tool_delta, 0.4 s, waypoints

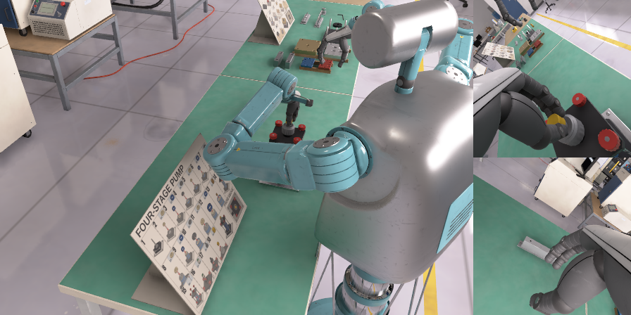R 349 676 1435, -7 99 -13, -89 0 46, 50, tips 15 15 125, 24 79 126, 7 80 126. L 179 751 1166, 2 100 5, -32 6 -95, 11, tips 15 -31 124, 24 -54 124, 9 -60 124. Base. Camera 1783, 0 62 79, 100 0 0

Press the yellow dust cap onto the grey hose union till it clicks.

R499501500500500500501t500500500i500501500m500500500 L500500494499500500490t503471488i498508497m496519490 B500500500
